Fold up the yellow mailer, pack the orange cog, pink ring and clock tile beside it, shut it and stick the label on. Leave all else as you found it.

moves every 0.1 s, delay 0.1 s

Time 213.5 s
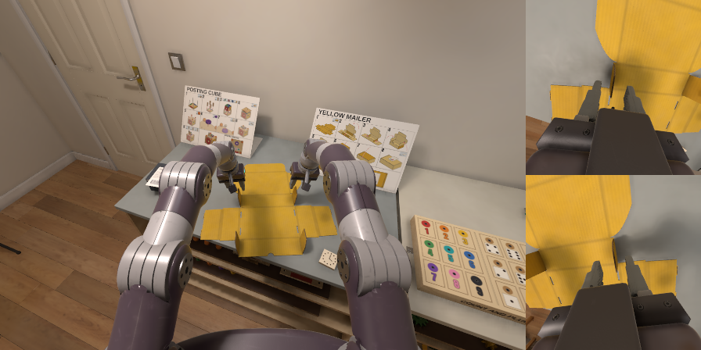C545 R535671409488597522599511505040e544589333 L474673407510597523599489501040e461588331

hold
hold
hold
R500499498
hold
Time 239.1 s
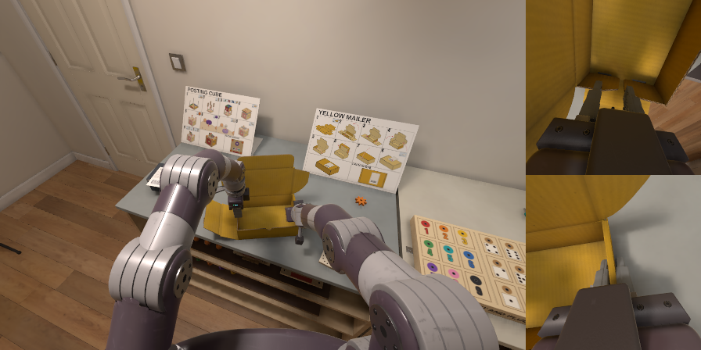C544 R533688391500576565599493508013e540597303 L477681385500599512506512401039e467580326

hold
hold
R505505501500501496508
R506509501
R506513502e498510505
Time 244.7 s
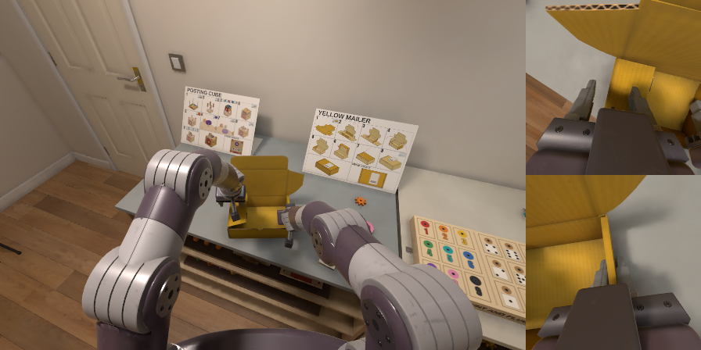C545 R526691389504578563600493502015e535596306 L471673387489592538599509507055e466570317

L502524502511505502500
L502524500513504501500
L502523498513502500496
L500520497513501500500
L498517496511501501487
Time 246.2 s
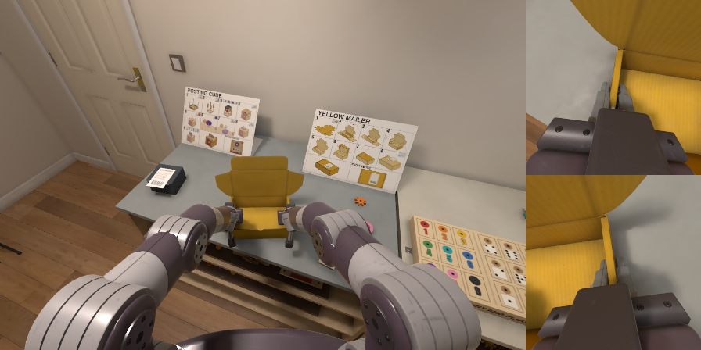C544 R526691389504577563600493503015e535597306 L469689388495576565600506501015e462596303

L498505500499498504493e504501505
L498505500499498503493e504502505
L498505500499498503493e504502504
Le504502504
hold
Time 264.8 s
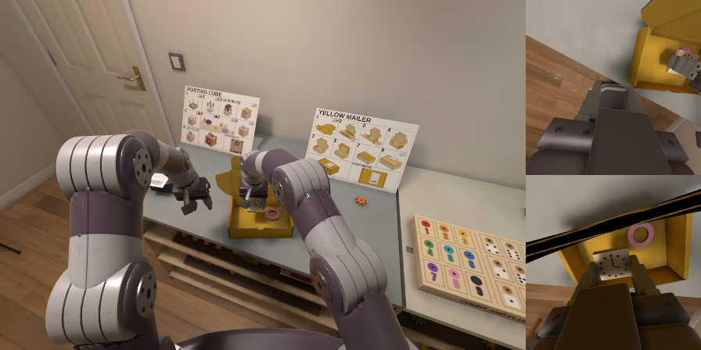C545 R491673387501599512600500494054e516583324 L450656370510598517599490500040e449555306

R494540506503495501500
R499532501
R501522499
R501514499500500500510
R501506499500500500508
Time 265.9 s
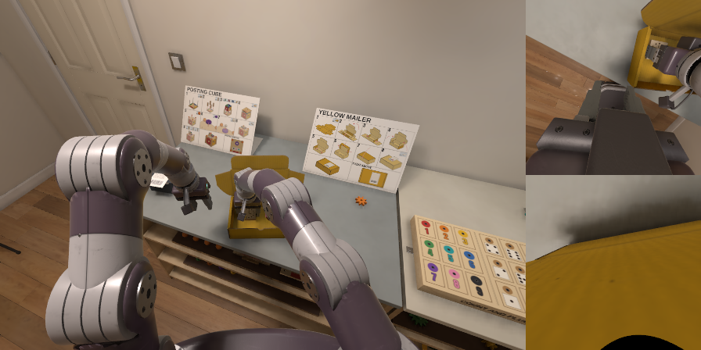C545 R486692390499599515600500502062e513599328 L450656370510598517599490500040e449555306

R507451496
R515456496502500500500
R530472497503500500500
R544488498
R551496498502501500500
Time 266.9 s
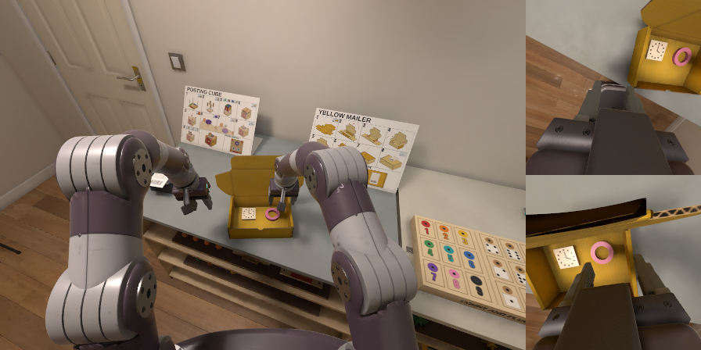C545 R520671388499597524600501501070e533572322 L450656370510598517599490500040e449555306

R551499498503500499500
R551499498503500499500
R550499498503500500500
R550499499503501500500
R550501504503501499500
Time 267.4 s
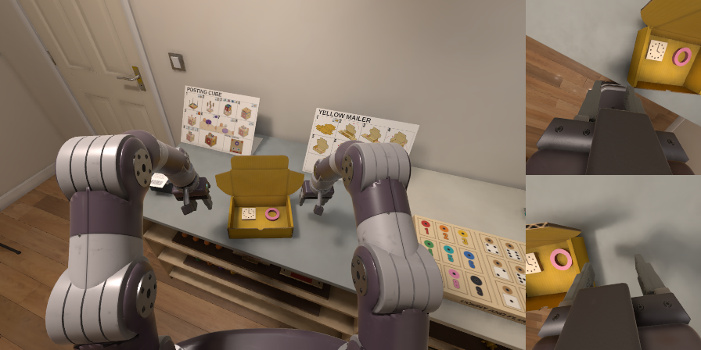C545 R548671388499596529600501502070e548568320 L450656370510598517599490500040e449555306

R548504511503500499500
R546506517503500500500
R544508521503500500500
R544508522503500499500
R544507522503500499500
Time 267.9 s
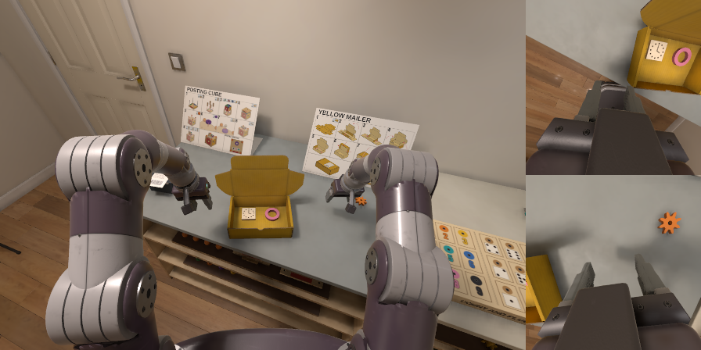C545 R574674395498594534600501502070e563575323 L450656370510598517599490500040e449555306

R543507522503501500500
R543507523504501500500
R544508523504500499500
R540507521503500499500
R524504513
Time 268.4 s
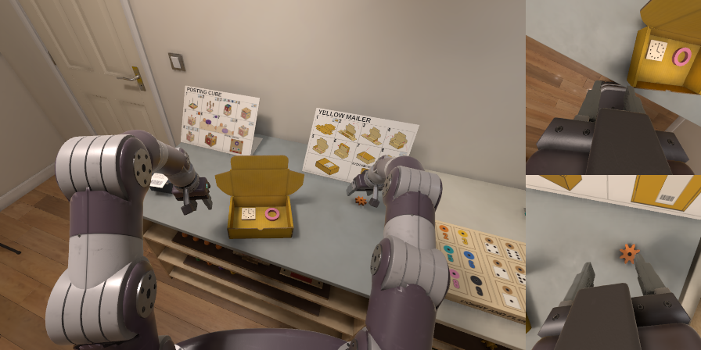C545 R599678407499592539600501502070e576592328 L450656370510598517599490500040e448555306

hold
R499498500
hold
R499498500501500500500
R499499500
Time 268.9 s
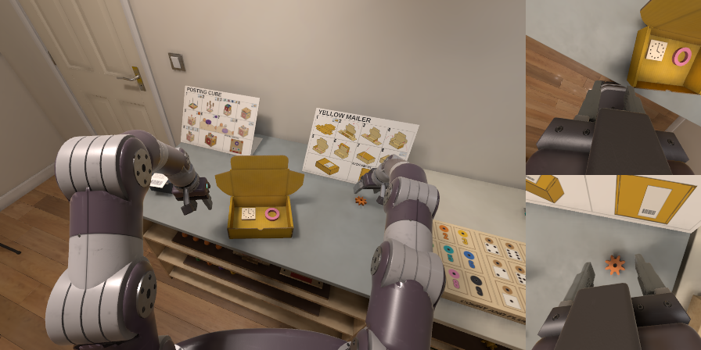C545 R605680410499592540600500501070e579600329 L450656370510598517599490500040e449555306

R499509499
R499525498
R499532498
R499526499
R499514499
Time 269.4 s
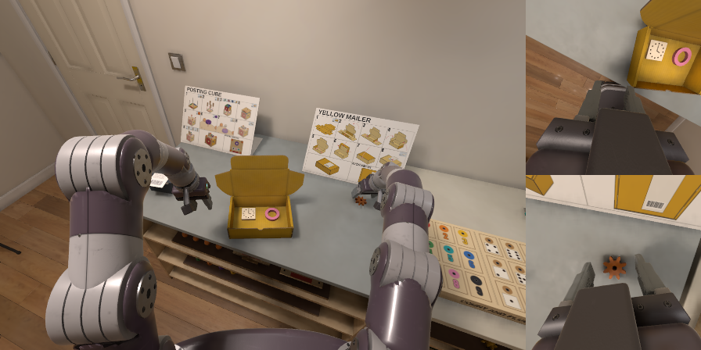C545 R605689410499591540600501501070e580606330 L450656370510598517599490500040e448555306

R499504499
hold
hold
R499499499500500500495
hold
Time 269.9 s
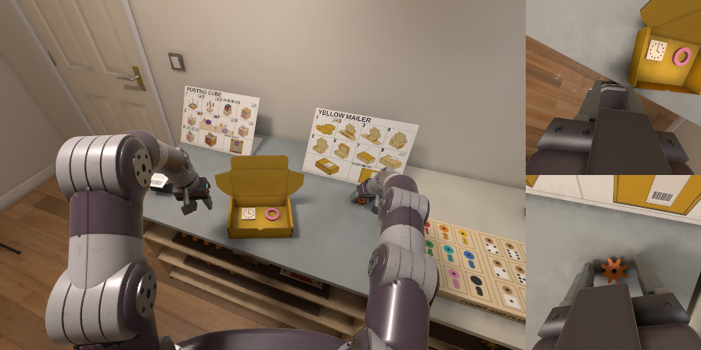C545 R605693411499591541600500502070e580609330 L450656370510598517599490500040e448555306

R500498499500500500495
hold
R499498498500500500495
R499499498
R499499499501500500495
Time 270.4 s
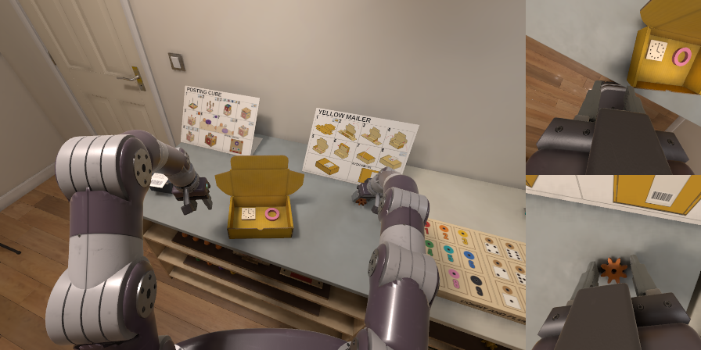C545 R605693410499591540600501501055e580609330 L450656370510598517599490500040e448555306

hold
R499498499500500500495
hold
R499499499500500500495
hold
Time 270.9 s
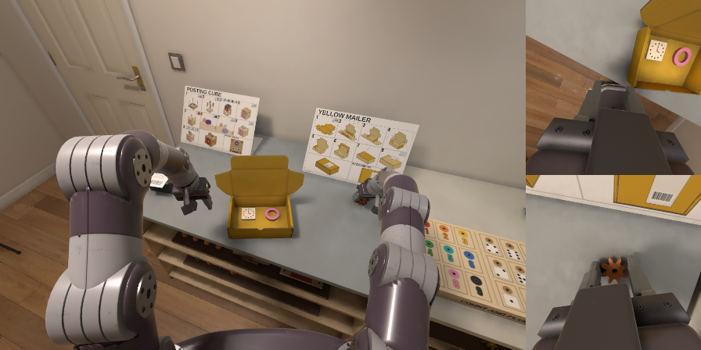C545 R605693411499591541600501502046e580609330 L450656370510598517599490500040e448555306

R500499499500500500495
hold
hold
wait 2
R499499498
R498499498
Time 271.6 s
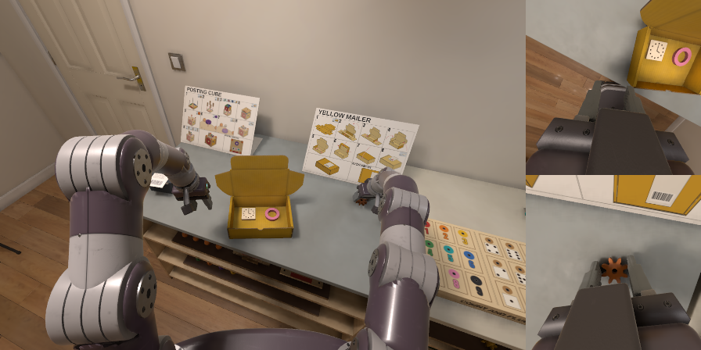C545 R605693411499591541600501502046e580609330 L450656370510598517599490500040e448555306

hold
hold
hold
R496478497
R490460494499500500500
R477462487498500500500
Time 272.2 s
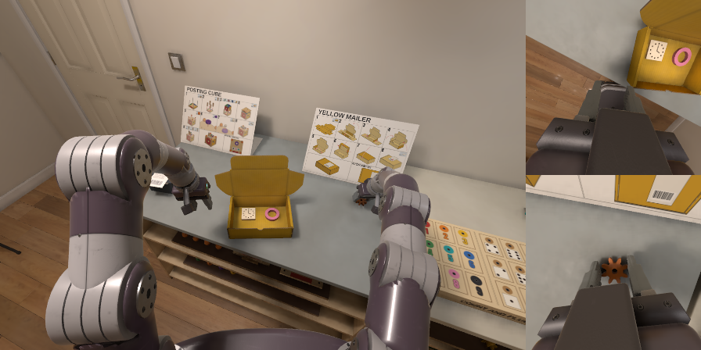C545 R604690410499591541600501502046e579605330 L450656370510598517599490500040e448555306

R463476480498500500500
R457484477498500500500
R455487476497500500500
R455488476e476467493 Le500502501
R455489476498499500500
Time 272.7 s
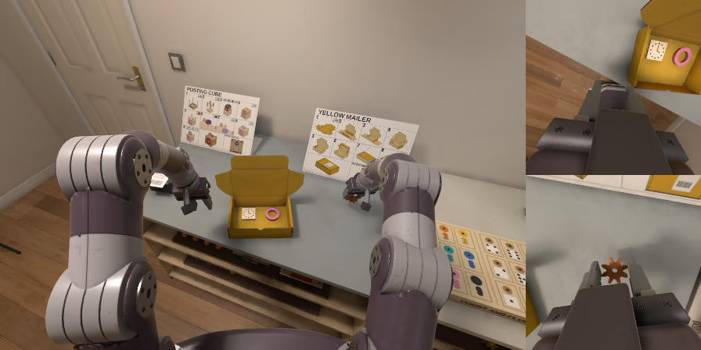C545 R586677401500592538600500501046e569582325 L450656370510598517599490500040e449555306

R455488476498499500500
R455489476498500500500
R454491479498500501500
R453493483498500501500
R451496486498500500500
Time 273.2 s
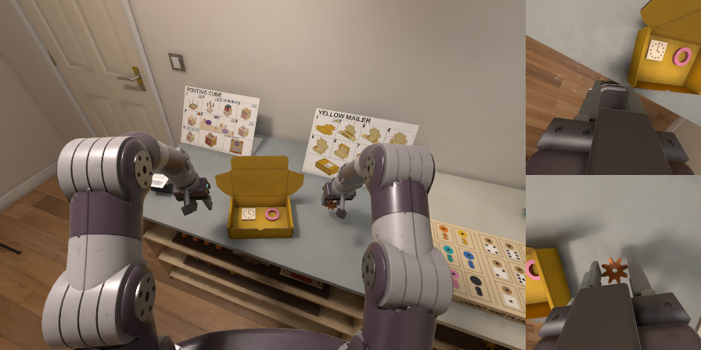C545 R562672389500593536600500501046e555569320 L450656370510598517599490500040e449556306

R450497489498499500500
R449498491
R449499491498500501500
R450499491
R450499491498500500500
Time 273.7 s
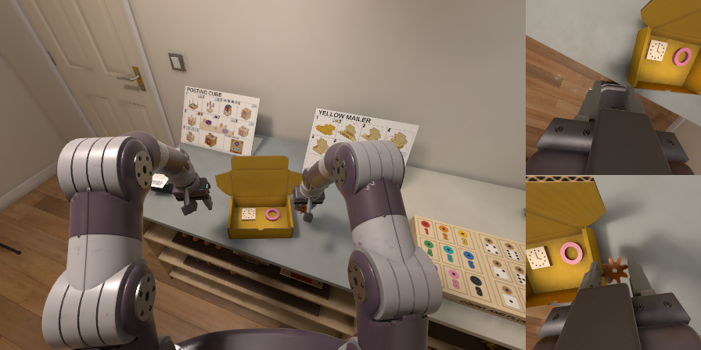C545 R535671383500595532600500501046e540566318 L450656370510598517599490500040e449556306

R450499491
R450500491499499501500
R451502491499499501500
R454507492498500501500
R468523496
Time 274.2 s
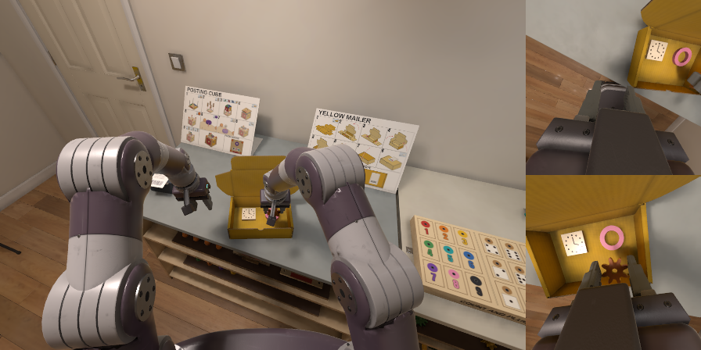C545 R507672379500596530600500501046e525568316 L450656370510598517599490500040e449556306

R484537500499500501500
R495539501
R500532500
R501522500
R502513499500499500510
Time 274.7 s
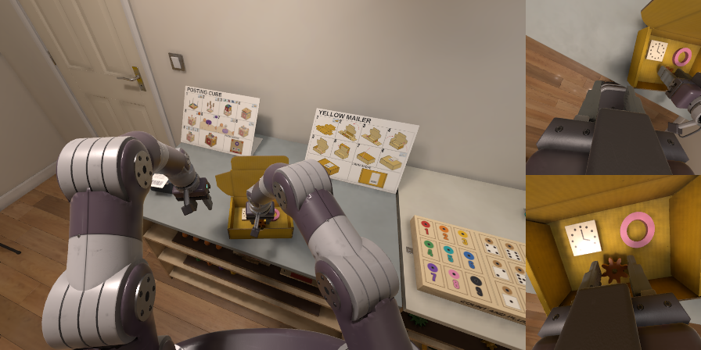C545 R498689378499596527600500501046e517581321 L450656370510598517599490500040e449556306

R502506498500500500509
R501501499
hold
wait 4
R501499500
R502499500
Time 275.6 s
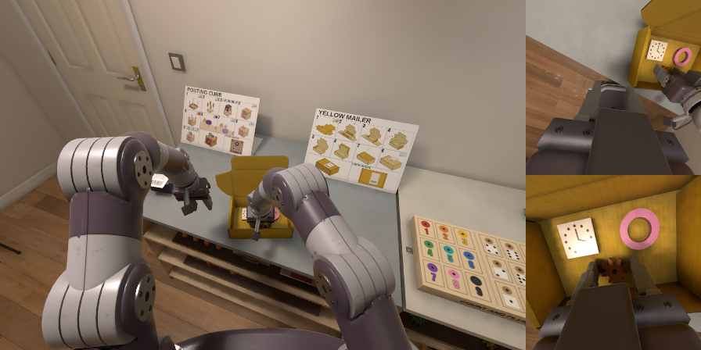C545 R498692378499596527600500501055e517583322 L450656370510598517599490500040e449556306

hold
hold
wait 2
R500497499 L501496499
R500490499e499491501 L501490499e500490502
R501482499e499483501 L501482499e500482503
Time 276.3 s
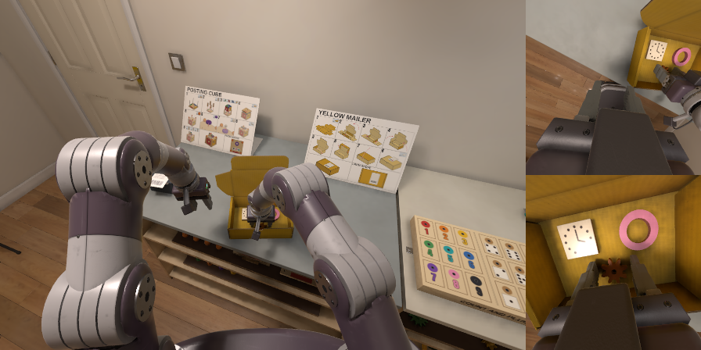C545 R498692378499596527600500501055e517584322 L450655370510598517599490500040e449556306

R501477499e499478502 L501478498e500478503
R501478499e499479502 L500478498e500479502
R500482499e499483501 L500482499e500483502
R500489499 L501489500e500492501
Le500499500
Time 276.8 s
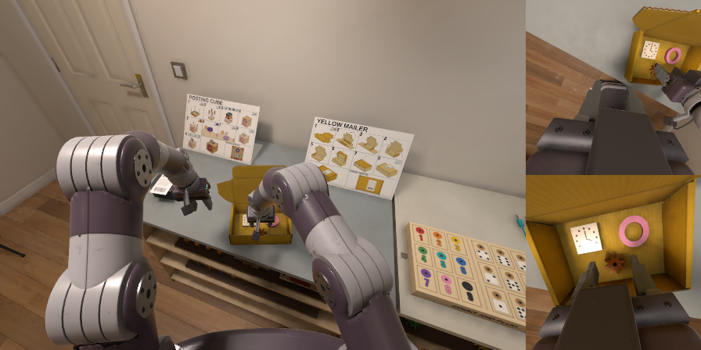C545 R498692379499596527600500501055e517584323 L450656370510598517599490500040e449556306

hold
hold
hold
R501496498500500500495
R501477493501500500500
R501458489501500500495
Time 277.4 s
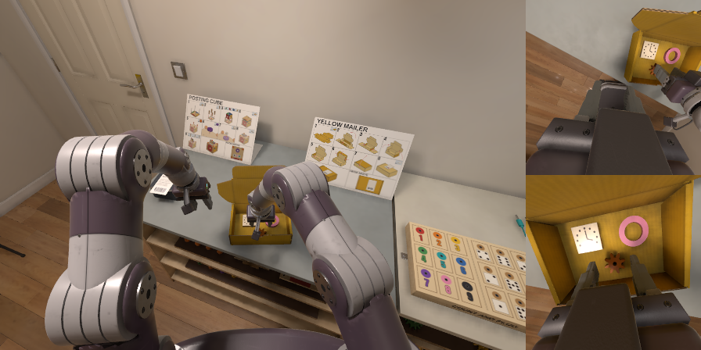C545 R498691378499596527600500501053e517582322 L450655370510598517599490500040e449555306

R501448490501499500495
R501446493501499499495
R502447496501500499495
R502446499501501500495
R502445500501500500495
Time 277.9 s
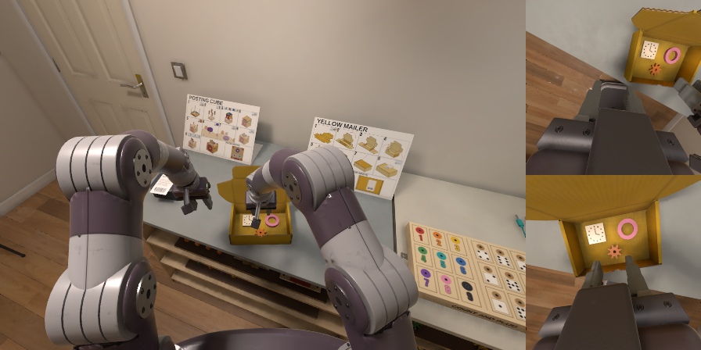C545 R499665375499595530600500502040e521564311 L450655370510598517599490500040e449555306

R503446500501500500495
R503448505501500500495
R502452514501500499495
R502467530501500499495
R502483544501500500495
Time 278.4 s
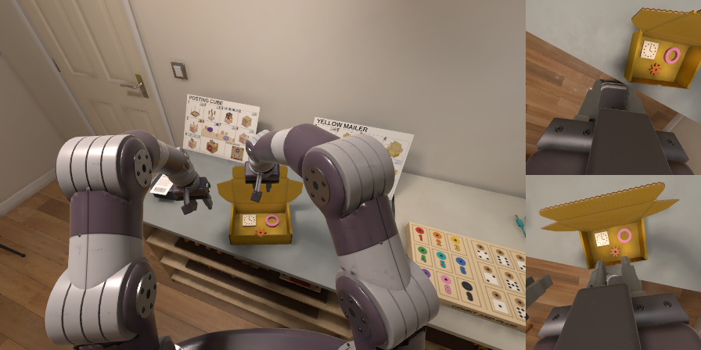C545 R499637378499594533600500502028e526554302 L450655370510598517599490500040e449555306

R502491551504500500495
R502494549506500500495
R502496530505500500495
R502498509503500500495
R501499499502500500495
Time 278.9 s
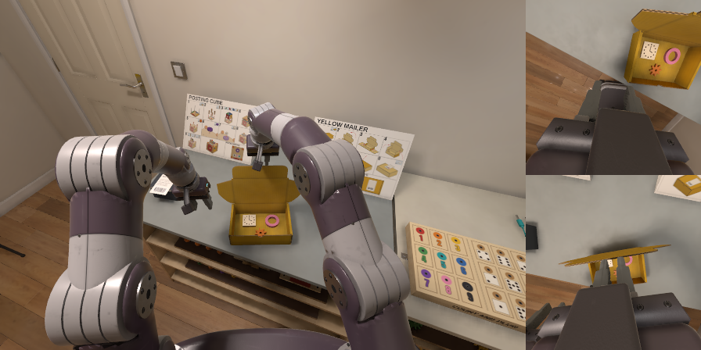C545 R500632400500593537600500502015e525565315 L450656370510598517599490500040e449555305

R501499498501500500496 L500499498
R501499500500500500497
R501500500
R500501500500500500497
R500507502
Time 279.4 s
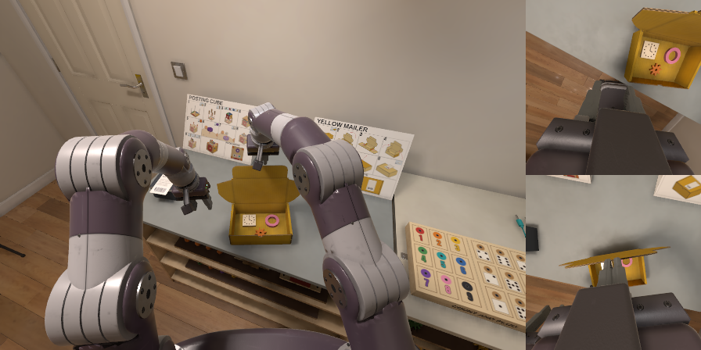C545 R500632401500592538600500502004e525565315 L450656370510598517599490500040e449555306

R500513505499500500500
R500513503
R500510499498500500500
R501506494498500500500
R501504490498500500500
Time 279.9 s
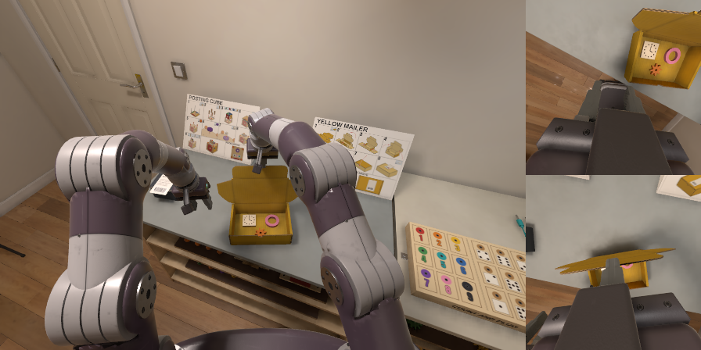C545 R500637402500593536600499502000e524569318 L450656370510598517599490500040e449555306

R501506486
R502507482
R502510478
R502512475
R502515473
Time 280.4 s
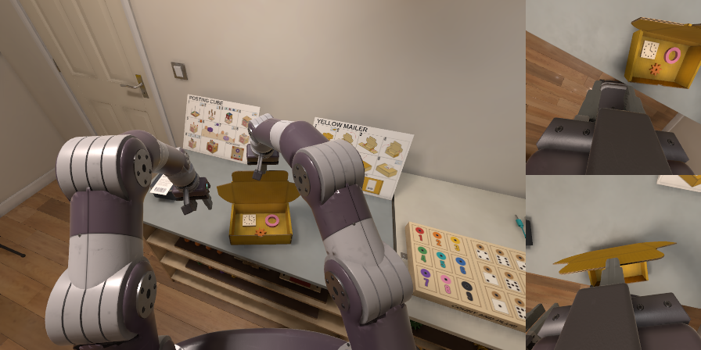C545 R500638395499593536600500502000e525563314 L450656370510598517599490500040e449555307

R502519473
R502523475
R502527477
R502529483
R502528488
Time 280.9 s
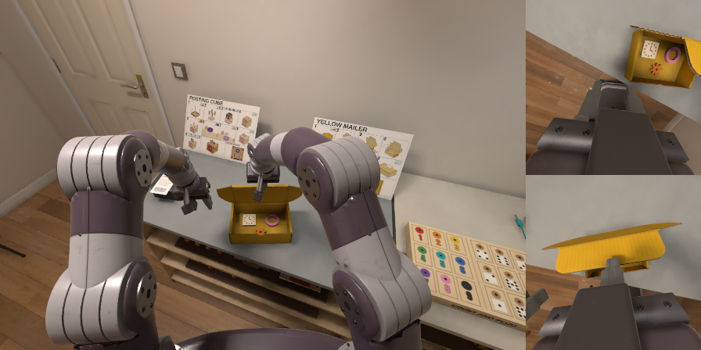C544 R500646382499593535600500502000e525558307 L450655371510598517599490500040e449555307

R502527493
R502524497
R501515499
R501503501
R501481507
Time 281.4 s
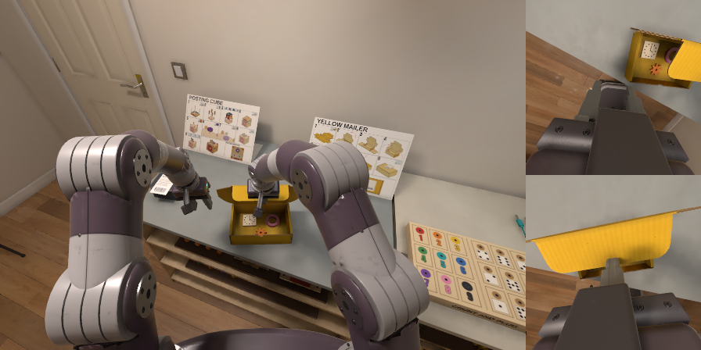C545 R501658379500594535600499502000e524561309 L450655370510598517599490500040e449555306

R501464511
R500472507
hold
hold
hold
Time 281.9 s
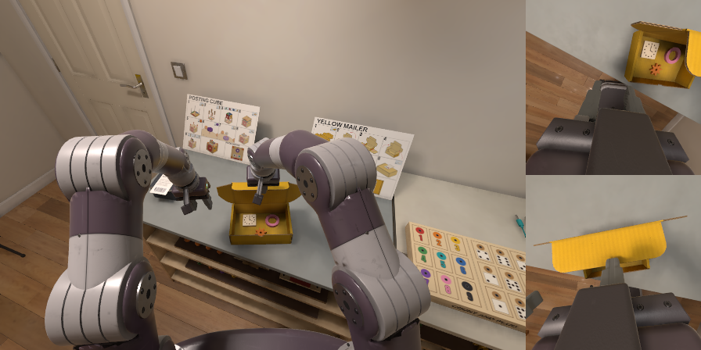C545 R500648382500594535600499502000e525559308 L450655370510598517599490500040e449555306

R513491499501485498540 L505497507503514502500
R525482499501471496500 L509495515505528504500
R531481503501467495500 L512493518506533504500
R533486507502467495500 L512493517507533504500
R532493511502466495500 L511494518507533504500
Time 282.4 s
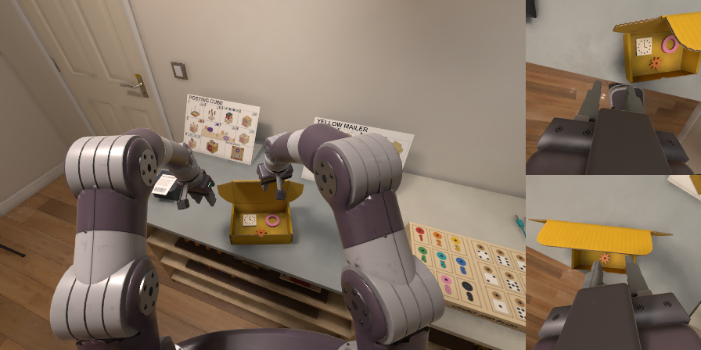C545 R509642383493594535594494535040e532555305 L453654376512597519594495466040e450557308

R531497514502466494500 L510495518507533504500
R531500517502466494500 L509496519507533504500
R530502517502466494500 L509498518506533504500
R528508516502466494500 L508500519507533504500
R524516514502466494500 L506501520507533504500
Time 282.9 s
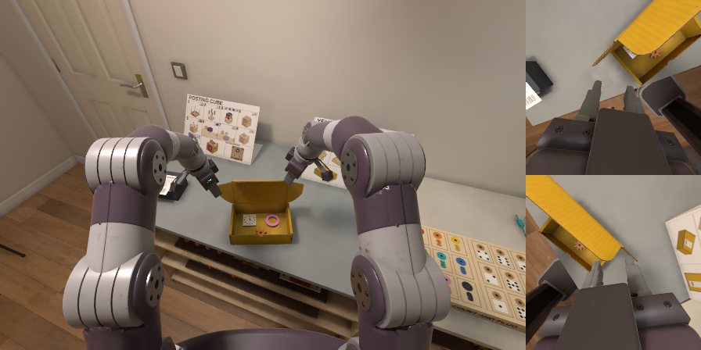C545 R526641391481594529553485583040e542558311 L458652386517596521556508417040e451561314

R517524512502466495500 L505503519507533504500
R510527509502469495500 L504504518506531503500
R504518504502481497500 L502502511504519502500
R501505500
hold
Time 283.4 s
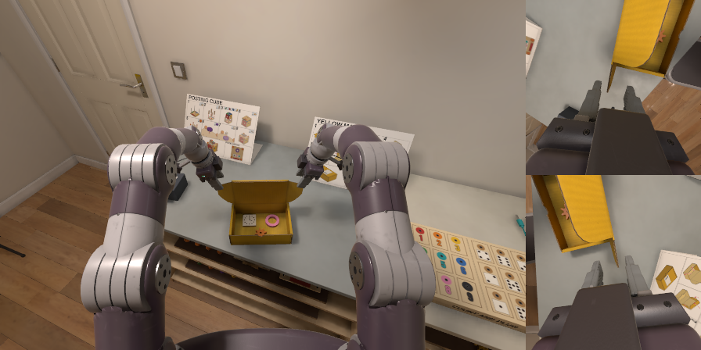C545 R534653397476595519500480598040e547570322 L461654395523595520504519402040e450569320

hold
hold
R500500500
R500500500
R499500499 L501499499
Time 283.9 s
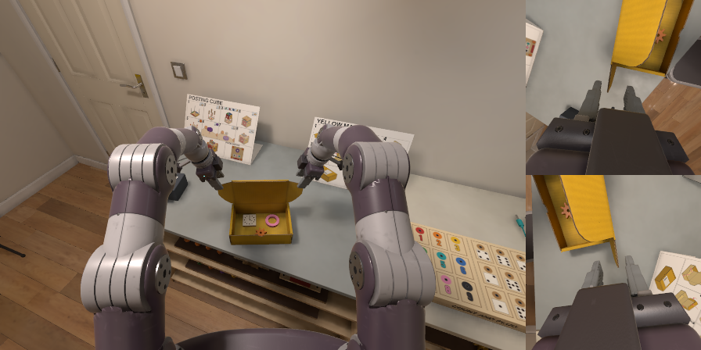C545 R534652397476595520500479598040e548570322 L461654396523595520504520402040e450569321

hold
R500499499
hold
hold
R500510503500500500495 L501510502500500500495
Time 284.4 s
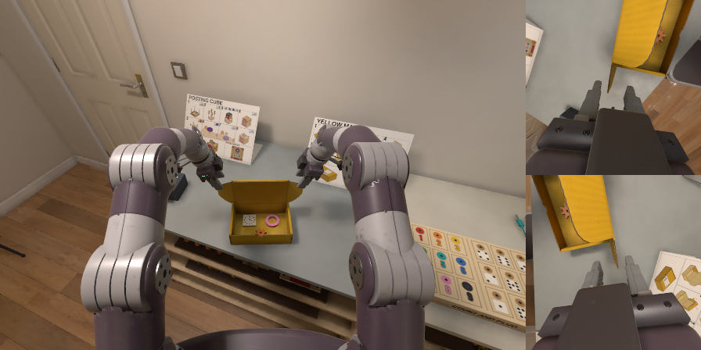C545 R534653397476595520500479598040e547570322 L461654396523595521504520402040e450569321

R500520505 L501520505
R500525504500500500495 L501523504500500500495
R500522500 L500521500501501500500
R500513496501499500495 L500513496501501500495
R500504494 L500504494
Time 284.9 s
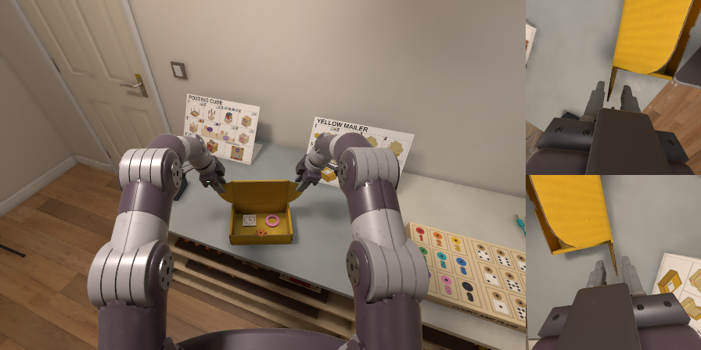C545 R534662399476595520500479598030e547576325 L462663397523595520503520402030e450575324

R500499495500500499495 L500499495500500500495
R500498498500500499500
R500499499500500500495 L500499500500501500495
hold
R500499499500500500495 L500499499501500500495
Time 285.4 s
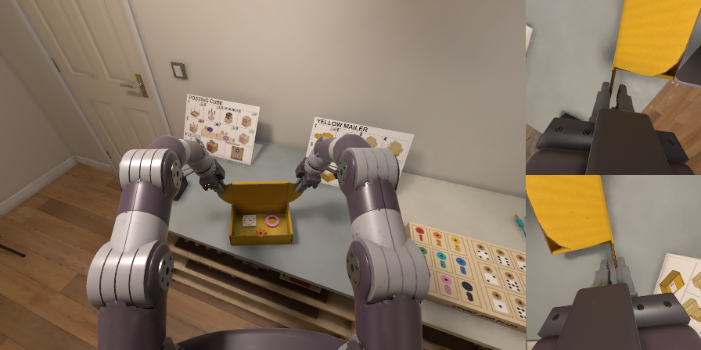C545 R534664398476595520499479598015e547575326 L462665396523595520502520402015e450575324

hold
R500499499500500500497 L500498498500500500497
R500499499
R500499499500500500497 L500499499500500500497
hold
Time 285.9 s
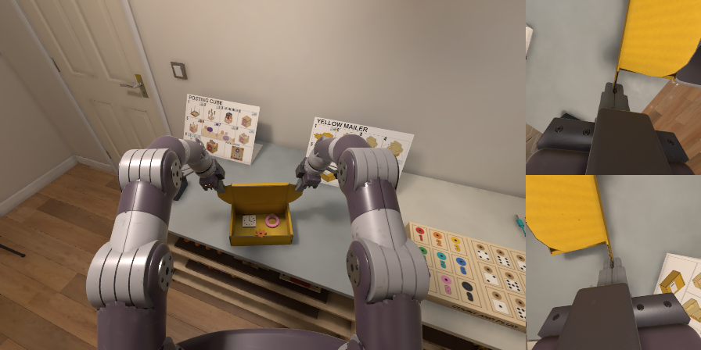C545 R534664398476595520499479598004e547576326 L462664396523595520502520402005e450575324

hold
hold
hold
R500499498501500500505 L500499499500500500505
R500499498500501501500 L500499499500499500500
R499499496499507502500 L501499496499493498500
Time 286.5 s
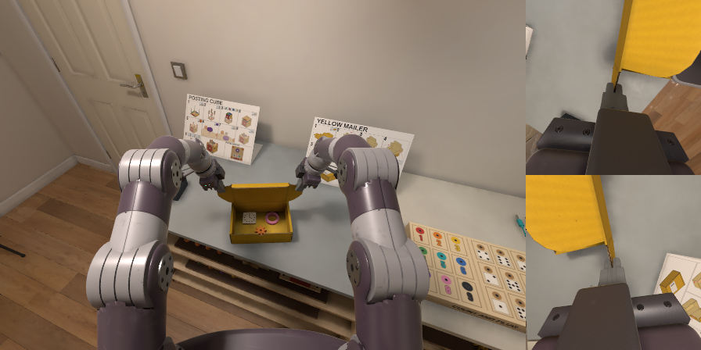C545 R534664398476595520499479598002e547575326 L462664396523595520502520402002e450575324

R498500494498513504500 L501500494498486496500
R498500492497516505500 L502500492497483495500
R498500492497517506500 L503500492497483495500
R498500492497517506500 L503500492497483494500
R497500492497516506500 L503501492497483494500
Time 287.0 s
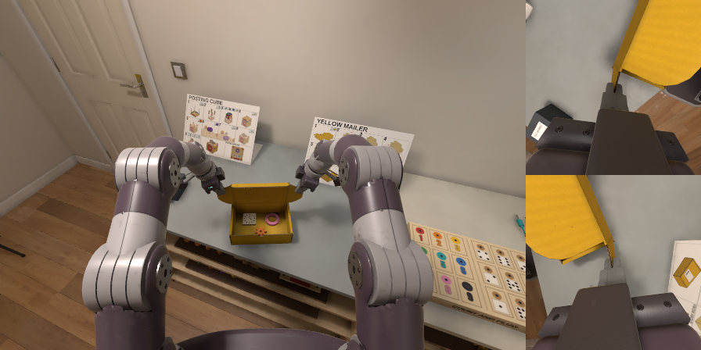C545 R534664396476595522523484596002e547573324 L462665394523595523526516405002e451572322

R496500493497516506500 L504500493497484494500
R496500494497516507500 L505500493496484493500
R495501494496516507500 L505501494496484493500
R495501493496516507500 L506501493496485493500
R495501493496515507500 L506501493496485493500
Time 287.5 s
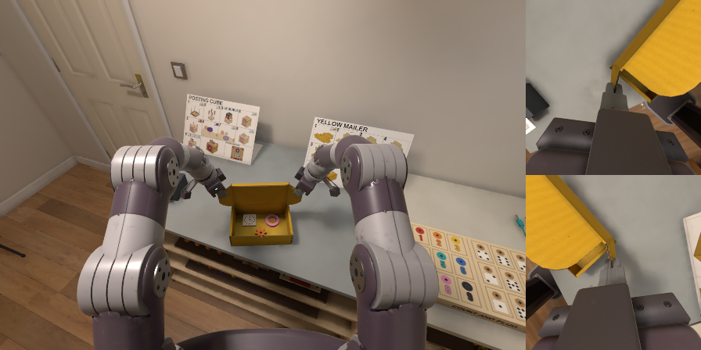C545 R532664393476594525553491585002e547570322 L463665391523594525556508418002e451570320

R494502493495515507500 L506502493495484492500
R493502494494516508505 L507502494495484492505
R493502494494516508500 L508502494494484491500
R492502494494516508505 L509502494494484491505
R492502494494516509500 L509502494494484491500
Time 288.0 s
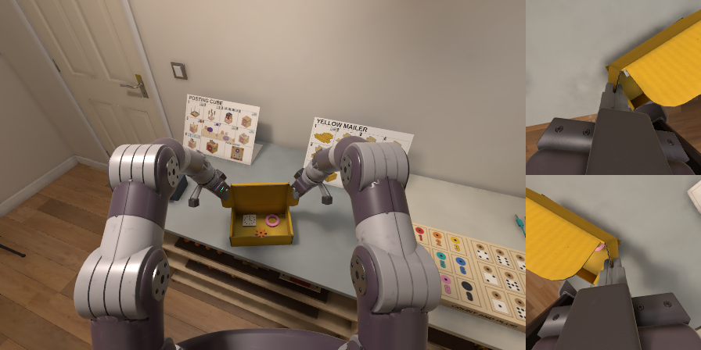C545 R530665391474593527576503564003e546568321 L466665389525593527579497439004e452568319

R492502495494516509505 L509502494494484491505
R492503495493516508500 L509503494493484491500
R492503495493516508505 L509503495493484492505
R492504494492516509500 L509504495493485491500
R492504494492516509505 L510504495492485491505
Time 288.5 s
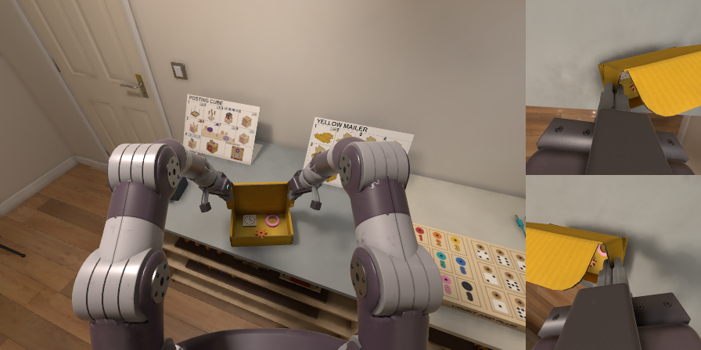C545 R526665389471591529592517536006e545567320 L469665387527592530593483468006e453567318

R492504495492516508500 L510504495492484491500
R492504495492516508505 L510504495492484491505
R492506494493515509500 L510506494493485491500
R494512487499508509505 L508512488499492491505
R497519480505501508500e505502498 L506519480506500492500e495504497
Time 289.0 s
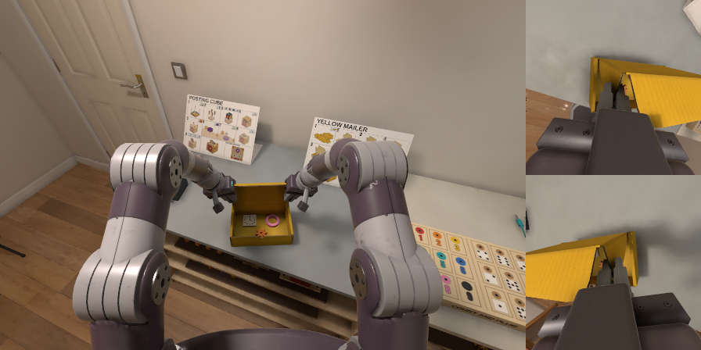C545 R523665388469590530595531505008e544567319 L473666386530590531595469500009e454566318

R500526477509496504505e504503502 L503525478510505496505e496509495
R501531478512493501500 L501530480512507500500
R502534482513493498500 L499534483513507502500
R503532485512494496500 L498532485513506503500
R503520489508496497500 L498521490508503503500
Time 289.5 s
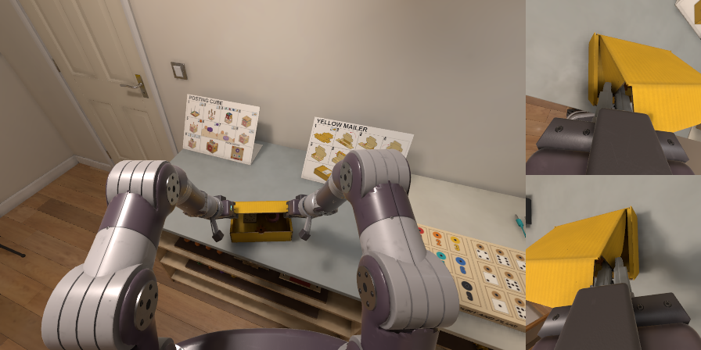C545 R523678378463582545593533516008e545571317 L473678376535582546594467488009e453573312

R501507495
hold
R500500499
R500500499500499503509 L500500498499501499509
R498501498499494511500
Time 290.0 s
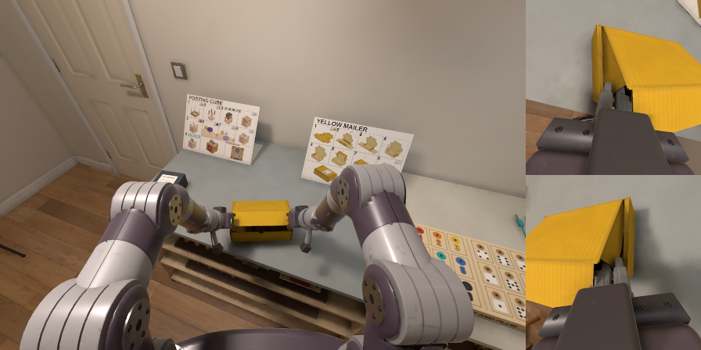C545 R523683375465579550594528521008e545576315 L473684374533580551594471484009e453579308

R497501497499489518514 L500500498500501499500
R499501497499491514500 L501500499
R501499497500496507503
R503495492500496506500
R507489485500494508500
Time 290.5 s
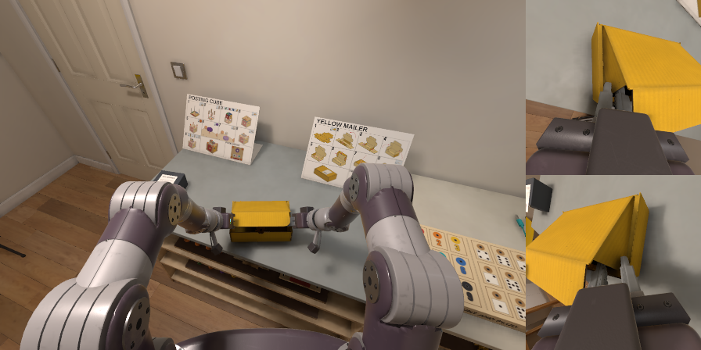C545 R523683374445571544583546530026e552580320 L473684373534580550594471483009e453578307

R516482480500496507500
R521476478500497502500
R512472487503489494500
R501470498507480488500
R496470504509475485500
